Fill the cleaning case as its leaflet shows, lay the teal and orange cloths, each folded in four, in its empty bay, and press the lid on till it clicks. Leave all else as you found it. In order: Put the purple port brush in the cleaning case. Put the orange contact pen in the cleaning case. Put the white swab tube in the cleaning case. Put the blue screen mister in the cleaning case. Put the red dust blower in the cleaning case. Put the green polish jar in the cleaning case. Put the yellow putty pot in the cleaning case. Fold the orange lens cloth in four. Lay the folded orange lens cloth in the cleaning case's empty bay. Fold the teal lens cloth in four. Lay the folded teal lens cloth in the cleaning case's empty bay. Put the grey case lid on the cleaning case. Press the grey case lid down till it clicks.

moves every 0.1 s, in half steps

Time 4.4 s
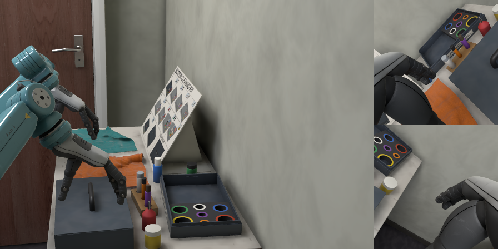C519 R454618479500600500600500506096t515488623i521606624m504606625e410597412 L424620571500600500400500494096t515512623i521394624m504394625e384596637

hold
L507492501
L519478501
L536462503
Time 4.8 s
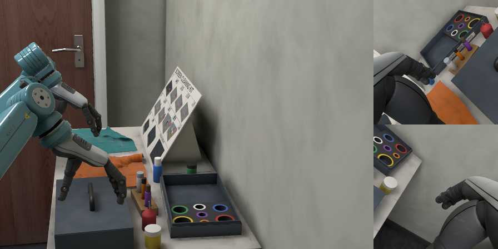C519 R454618479500600500600500506096t515488623i521606624m504606625e410597412 L426617572500600500400500494096t515512623i521394624m504394625e384596637

L549448503
L548450504
L536460503
L522476502
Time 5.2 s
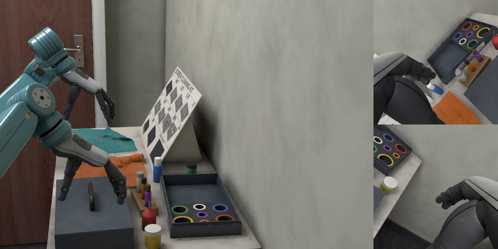C519 R454618479500600500600500506096t515488623i521606624m504606625e410597413 L435607572500600500400500494096t515512623i521394624m504394625e388593633

hold
hold
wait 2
R500502500
L500502500e495496503
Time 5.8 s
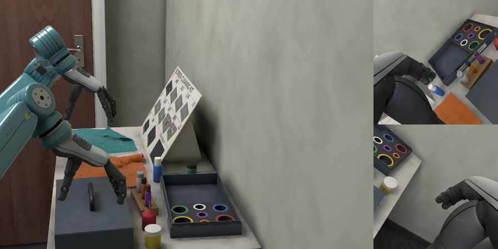C519 R454618479500600500600500506096t515488623i521606624m504606625e410597412 L436607572500600500400500494096t515512623i521394624m504394625e389592632

Re496494497 Le493492504
R500500500e495490498 Le493488504
Re494488497 L500502500e491488505
Re491484496 Le489484506
